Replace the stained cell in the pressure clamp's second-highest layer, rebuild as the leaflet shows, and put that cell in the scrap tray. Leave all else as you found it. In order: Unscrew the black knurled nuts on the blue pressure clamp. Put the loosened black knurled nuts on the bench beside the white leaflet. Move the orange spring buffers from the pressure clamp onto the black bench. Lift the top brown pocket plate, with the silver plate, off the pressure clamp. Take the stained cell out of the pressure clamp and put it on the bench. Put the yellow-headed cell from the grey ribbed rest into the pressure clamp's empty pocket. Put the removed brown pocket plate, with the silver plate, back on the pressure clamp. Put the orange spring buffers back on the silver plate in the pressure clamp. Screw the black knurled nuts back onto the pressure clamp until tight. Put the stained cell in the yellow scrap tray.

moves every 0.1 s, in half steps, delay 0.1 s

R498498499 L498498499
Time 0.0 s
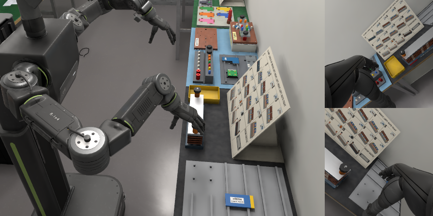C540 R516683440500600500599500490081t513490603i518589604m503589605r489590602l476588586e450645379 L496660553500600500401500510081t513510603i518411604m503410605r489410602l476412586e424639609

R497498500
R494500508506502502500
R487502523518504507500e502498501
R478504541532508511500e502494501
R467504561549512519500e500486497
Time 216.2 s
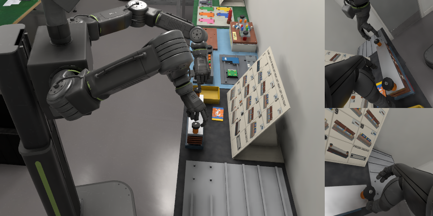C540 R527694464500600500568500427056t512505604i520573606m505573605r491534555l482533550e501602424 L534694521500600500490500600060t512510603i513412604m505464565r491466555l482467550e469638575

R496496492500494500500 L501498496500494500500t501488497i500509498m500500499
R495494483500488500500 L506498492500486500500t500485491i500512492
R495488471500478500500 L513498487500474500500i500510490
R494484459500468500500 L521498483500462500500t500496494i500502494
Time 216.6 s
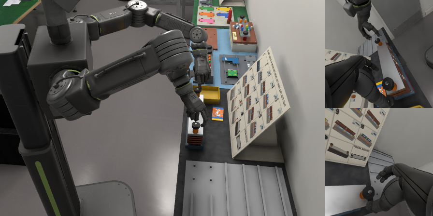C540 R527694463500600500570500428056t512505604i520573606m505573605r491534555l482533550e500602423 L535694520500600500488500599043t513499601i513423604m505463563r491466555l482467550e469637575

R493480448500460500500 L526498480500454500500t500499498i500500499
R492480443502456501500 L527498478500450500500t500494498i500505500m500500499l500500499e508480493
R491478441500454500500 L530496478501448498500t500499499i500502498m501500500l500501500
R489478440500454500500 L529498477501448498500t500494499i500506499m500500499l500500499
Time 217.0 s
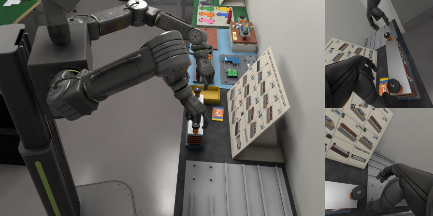C540 R526691456500600500582500443056t512505604i520573606m505573605r491534555l482533550e498598413 L539694518499600500466500594036t513493595i513427597m505463562r491466555l482467550e469636575

R489478440500452500500e469490398 L530498478501448498500t500490499i501510499m500500497r500500498l500500498
R491478441500452500500e466506383 L530498478500448500500t501486498i502514498l501500498
R491478441500452500500e462522372 L530496478498448499500t501489498m500500497r500500498l501500498
R491478441500454500500e455534367 L529498477498448499500t500510500i499490499m500500503r500500502l500500502
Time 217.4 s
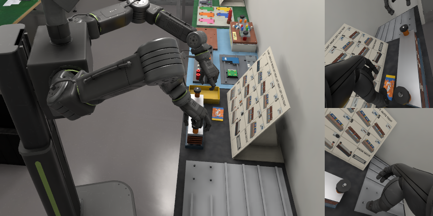C540 R525688447500600500594500466056t512505604i520573606m505573605r491534555l482533550e494595398 L544694515499600500441499581020t513483593i513438596m505463560r491466554l482467548e471631572

R491476441500454500500e447542365 L529498477500448497500m500500503r500500502l500500502
R491478441500454500500e438550369 L529498477501448498500
R491478444500456500500e433556379 L529500480501448498500
R490482448500460500500e433558395 L529504480500448500500e527474450
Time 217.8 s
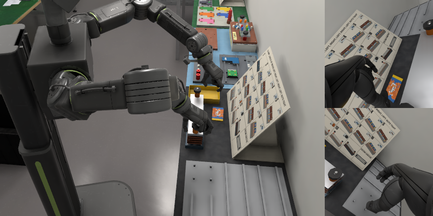C540 R524684438500600500600500490056t512505604i520573606m505573605r491534555l482533550e486601377 L549694511500600500421500562033t513491593i513429595m505463562r492466555l482467550e474625567

R491486460500468500500e444552419 L531512481498446499500e527492453
R493488474500476500500e458542443 L531526481500448500500
R496492486 L528552481500450497500
L524580483501458498500
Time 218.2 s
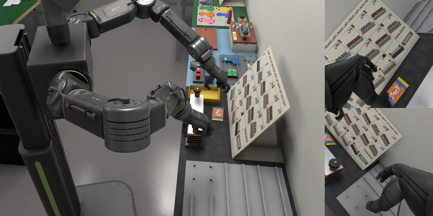C540 R523682431500600500600500510056t512505604i520573606m505573605r491534555l482533550e476609362 L553696508499600500407499537035t513493593i513428595m505463562r492466555l482467550e478622560

L514606488501470498500e528582461
L507616495e518596474
L500604500e508584483
L498580503498498499500
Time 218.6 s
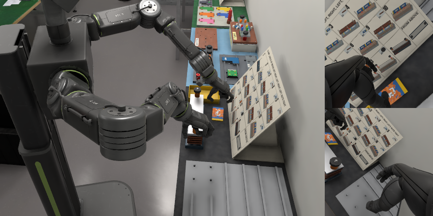C540 R523682430500600500599500512056t512505604i520573606m505573605r491534555l482533550e475611360 L557710506499600501402499520035t513493593i513428595m505463562r492466555l482467550e483631554

L496546502
hold
R497500500
hold
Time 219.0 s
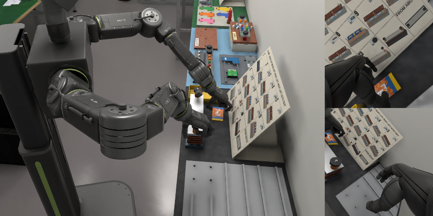C540 R523682430500600500599500512056t512505604i520573606m505573605r491534555l482533550e475610360 L557720506500600500402500519035t513493593i513428595m505463562r492466555l482467550e483639552

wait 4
L498500503
R498498503
hold
hold
